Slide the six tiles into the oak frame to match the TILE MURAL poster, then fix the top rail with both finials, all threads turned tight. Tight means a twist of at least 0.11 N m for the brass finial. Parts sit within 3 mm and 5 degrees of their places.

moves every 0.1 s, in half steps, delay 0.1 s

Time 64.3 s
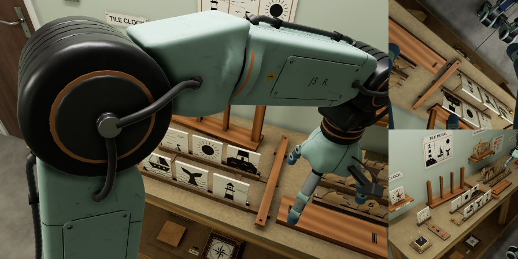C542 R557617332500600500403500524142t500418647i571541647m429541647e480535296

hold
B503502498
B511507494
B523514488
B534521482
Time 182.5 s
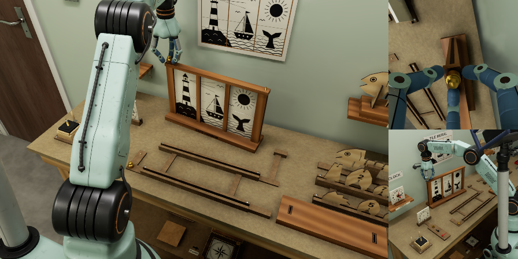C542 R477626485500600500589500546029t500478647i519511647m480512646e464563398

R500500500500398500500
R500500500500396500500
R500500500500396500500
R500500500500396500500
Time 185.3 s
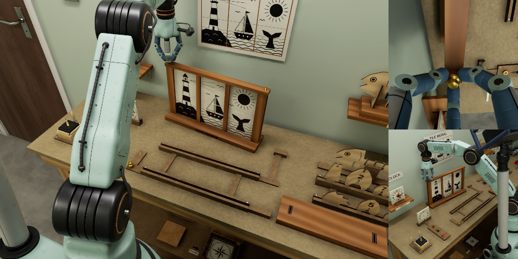C542 R477626485500600500406500466015t500485647i513508646m487508646e464563398

R499500498500604500500i489492494m509494495
R499500498500604500500
R500498500498604501500t500510495
R500498500498604501500
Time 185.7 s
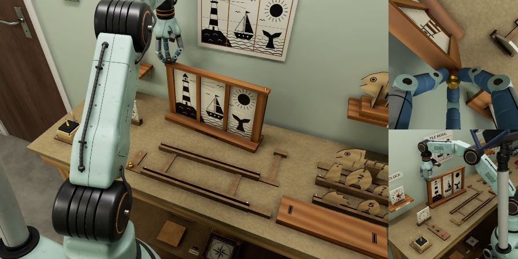C542 R477626485500600500410500543015t500485647i513508646m487508646e464563398

R500500500500604500500
R497500500500604500500
R498498501500604500500
R500498500500604500500
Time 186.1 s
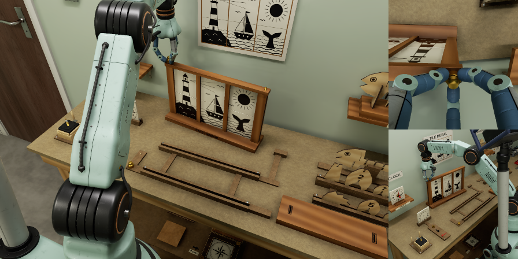C542 R477626485500600500466500594015t500485647i513508646m487508646e464563399

R500498500500606500500
R500498500501606502500
R500500500501604502500
R500498500500604500500
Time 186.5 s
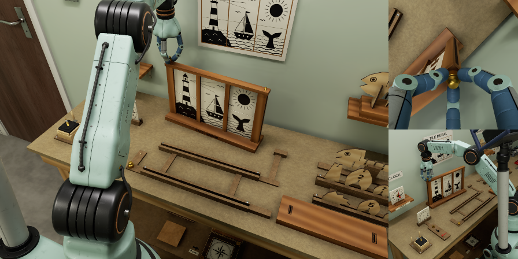C542 R477627485500600501543499590015t500485647i513508647m487508646e464563398

R500498500498604501500
R500498500500604500500
R500498500500596500500
R500498500500582500500t500509496i490493494m508494495
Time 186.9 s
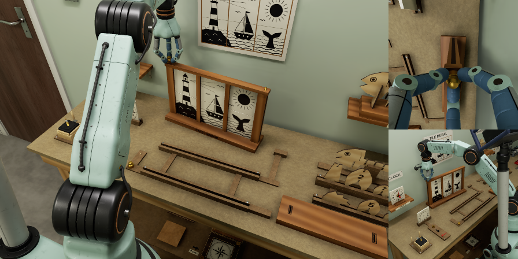C542 R477626485500600500593500536015t500485647i513508647m487508646e464563398

R500498500500562500500t500504498i495497497m504497498
R500498500500540500500t500499500i501500500m499500500
R500498500500522500500t500497500i502501500m498501500
Rt500496500i504502500m496502500
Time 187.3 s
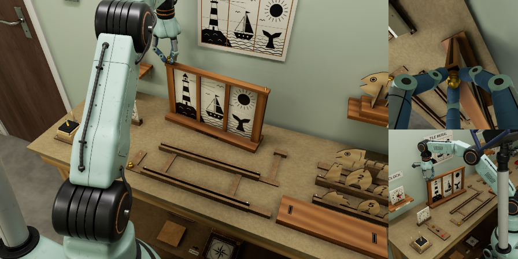C542 R477626485500600500600500503018t500483647i515508647m485509646e464563399

Rt500494500i505503500m494503500
Rt500495500
Rm498501501
hold
